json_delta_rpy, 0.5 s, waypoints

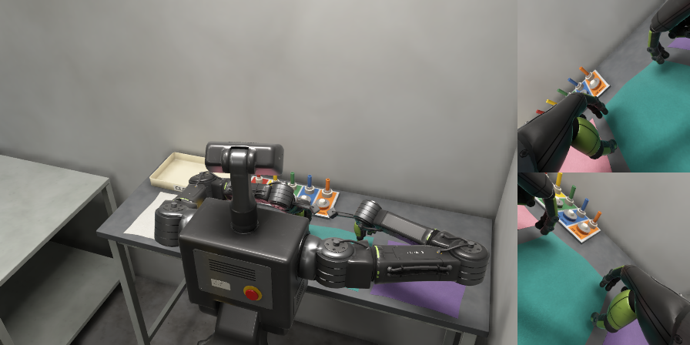R 396 -225 62, 0 0 -100, 99 14 0, 50, tips 15 14 124, 23 79 125, 6 79 125, -10 40 66, -22 39 60. L 393 -29 67, 0 0 -100, -99 15 0, 50, tips 15 -15 125, 24 -79 125, 6 -80 126, -10 -40 66, -21 -39 60. Base. Camera -820 -401 1172, 76 32 -57, 36 -93 -5

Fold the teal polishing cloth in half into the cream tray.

{"right": {"position": {"x": 5.0, "y": 0.6, "z": -2.0}, "rotation": {"roll": 0.0, "pitch": 0.2, "yaw": 0.0}, "thumb": {"thumb_x": 0.2, "thumb_y": -0.1, "thumb_z": 0.0}, "index": {"index_x": 0.1, "index_y": 0.2, "index_z": 0.0}, "middle": {"middle_x": -0.2, "middle_y": 0.1, "middle_z": -0.2}, "ring": {"ring_x": -0.1, "ring_y": 0.4, "ring_z": -0.2}, "little": {"little_x": 0.3, "little_y": 0.0, "little_z": -0.1}}, "left": {"position": {"x": 4.9, "y": 0.7, "z": -2.1}, "rotation": {"roll": 0.0, "pitch": 0.3, "yaw": 0.1}, "thumb": {"thumb_x": 0.1, "thumb_y": 0.1, "thumb_z": 0.0}, "index": {"index_x": 0.0, "index_y": -0.1, "index_z": 0.0}, "middle": {"middle_x": 0.0, "middle_y": -0.1, "middle_z": 0.0}, "ring": {"ring_x": -0.1, "ring_y": 0.0, "ring_z": 0.0}, "little": {"little_x": 0.2, "little_y": 0.0, "little_z": 0.0}}, "base": {"forward": -33.9, "left": -6.3, "turn_left": 0.1}}
